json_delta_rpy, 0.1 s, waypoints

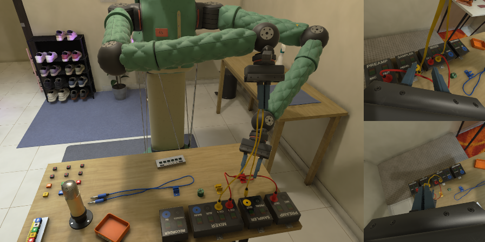R 882 202 439, 53 -9 -85, -17 -99 0, 3. L 889 200 150, 63 -44 -64, -57 -82 0, 39. Base. Camera 1482 -158 817, -82 14 -56, 17 99 1

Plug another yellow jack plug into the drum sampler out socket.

{"right": {"position": {"x": 4.3, "y": 1.3, "z": -2.0}, "rotation": {"roll": 0.0, "pitch": 0.0, "yaw": 0.1}, "grip": 0.00}, "left": {"position": {"x": 0.0, "y": 0.0, "z": -30.0}, "rotation": {"roll": 0.0, "pitch": -0.5, "yaw": 0.0}, "grip": 0.40}}
